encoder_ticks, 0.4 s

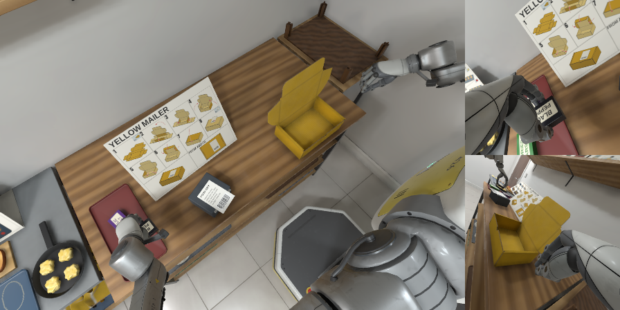R joints -5 90 -44 121 13 8 42, 436 -370 151, 21 22 -95, 64 70 31, 0, tips 18 47 134, 25 59 136, 7 55 135, -12 55 131. L joints 17 92 -66 98 16 -13 84, 503 606 99, 0 0 -100, -99 -10 -1, 47, tips 13 -18 134, 25 -81 135, 7 -81 135, -11 -81 131. Torso joints 836. Base. Camera 213 404 916, 37 -22 -90, -59 -80 -5
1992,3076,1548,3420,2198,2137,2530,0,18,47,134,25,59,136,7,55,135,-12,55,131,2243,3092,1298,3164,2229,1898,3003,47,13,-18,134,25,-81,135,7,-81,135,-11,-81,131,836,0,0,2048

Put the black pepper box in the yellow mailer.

1993,3077,1547,3420,2198,2137,2530,0,18,51,133,25,56,135,6,53,134,-12,56,132,2287,3141,1263,3324,2222,1874,2927,32,13,-41,130,25,-69,133,7,-74,134,-11,-78,131,836,0,0,2048
